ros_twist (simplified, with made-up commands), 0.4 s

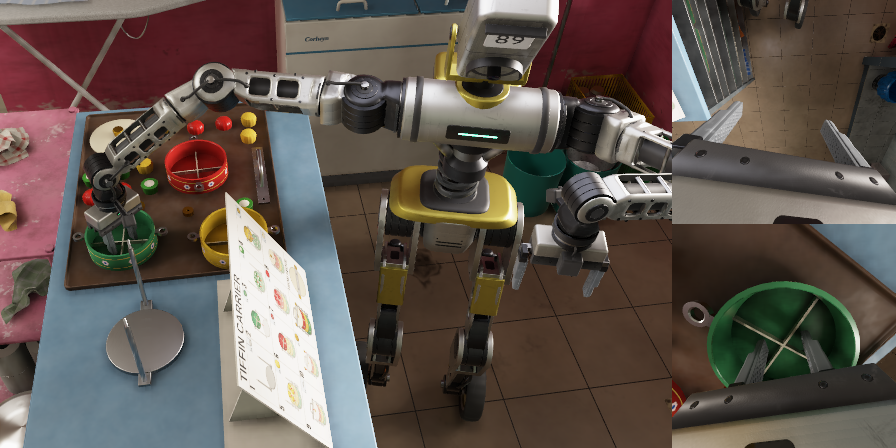R 180 -734 21, 1 0 -100, 85 -52 0, 47. L 379 137 265, 0 0 -100, 0 100 0, 110. Base. Camera 1161 -170 1189, -68 -6 -73, -12 99 3

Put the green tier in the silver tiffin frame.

right_twist: {linear: {x: 0.000, y: 0.001, z: -0.001}, angular: {x: 0.00, y: 0.00, z: 0.00}}
right_gripper: {position: 0.007}
left_twist: {linear: {x: 0.000, y: 0.000, z: 0.000}, angular: {x: 0.00, y: 0.00, z: 0.00}}
left_gripper: {position: 0.110}
cmd_vel: {linear: {x: 0.000, y: 0.000}, angular: {z: 0.000}}
